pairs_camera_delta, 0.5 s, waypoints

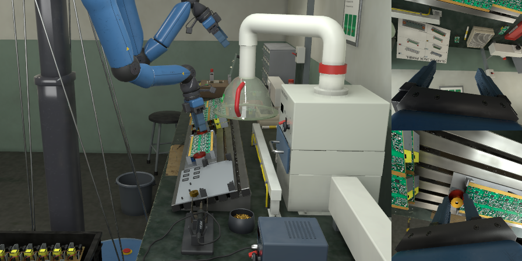R 20 -14 1868, 26 93 26, 38 15 -91, 33. L 121 -380 1951, 64 68 34, -2 -43 90, 94. Base. Camera 608, 0 -96 -28

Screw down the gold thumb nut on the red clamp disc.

R: position x=+0 y=+0 z=+0 rotation rx=-2.3 ry=-9.0 rz=-2.4 grip=-33 | L: position x=+0 y=+0 z=+0 | base forward=+0 left=+0 turn_left=+0.0
